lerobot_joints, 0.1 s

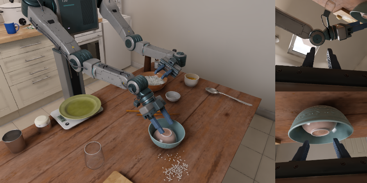R joints 55 -3 37 -4 -44 3, 935 -197 87, 74 1 -67, -1 100 0, 60. L joints 54 -6 38 86 -82 -67, 786 -39 217, 6 -100 -1, 93 6 -36, 30. Torso joints 757. Camera 1206 -719 631, -53 65 -55, 77 64 2
{"right_j1.pos": 54.9, "right_j2.pos": -3.3, "right_j3.pos": 37.0, "right_j4.pos": -4.1, "right_j5.pos": -44.0, "right_j6.pos": 2.9, "right_grip.pos": 55, "left_j1.pos": 53.6, "left_j2.pos": -5.8, "left_j3.pos": 38.1, "left_j4.pos": 85.8, "left_j5.pos": -82.2, "left_j6.pos": -67.2, "left_grip.pos": 27, "t1.pos": 757.0}

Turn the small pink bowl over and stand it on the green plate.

{"right_j1.pos": 55.4, "right_j2.pos": -3.3, "right_j3.pos": 32.8, "right_j4.pos": -4.3, "right_j5.pos": -40.3, "right_j6.pos": 3.2, "right_grip.pos": 55, "left_j1.pos": 53.6, "left_j2.pos": -5.8, "left_j3.pos": 38.2, "left_j4.pos": 85.8, "left_j5.pos": -82.2, "left_j6.pos": -67.2, "left_grip.pos": 27, "t1.pos": 757.1}
